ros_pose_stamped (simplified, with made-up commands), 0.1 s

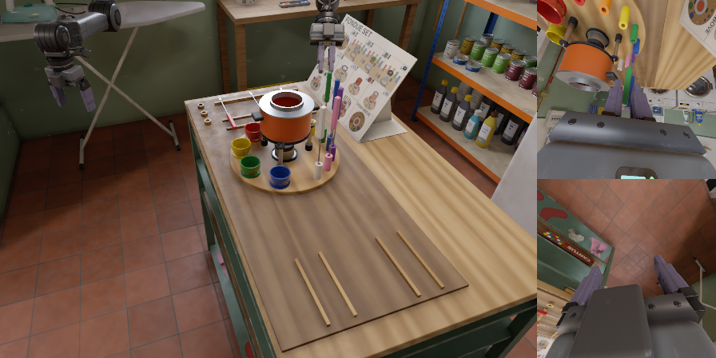R 554 -106 123, 0 0 -100, 0 -100 0, 94. L 323 622 242, 66 18 -73, -27 96 -1, 18. Base. Camera 1387 778 735, -72 -22 -65, -30 95 0
right_pose: {position: {x: 0.5541, y: -0.1059, z: 0.1235}, orientation: {x: -1.000, y: 0.000, z: 0.000, w: 0.000}}
right_gripper: {position: 0.0940}
left_pose: {position: {x: 0.3233, y: 0.6217, z: 0.2421}, orientation: {x: -0.129, y: 0.922, z: 0.046, w: 0.363}}
left_gripper: {position: 0.0185}
base: {forward: 0.0000, left: 0.0000, turn_left: 0.000}

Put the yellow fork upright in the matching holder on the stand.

right_pose: {position: {x: 0.5542, y: -0.1060, z: 0.1235}, orientation: {x: -1.000, y: 0.000, z: 0.000, w: 0.000}}
left_pose: {position: {x: 0.3065, y: 0.6070, z: 0.2364}, orientation: {x: -0.152, y: 0.942, z: 0.028, w: 0.296}}
left_gripper: {position: 0.0209}
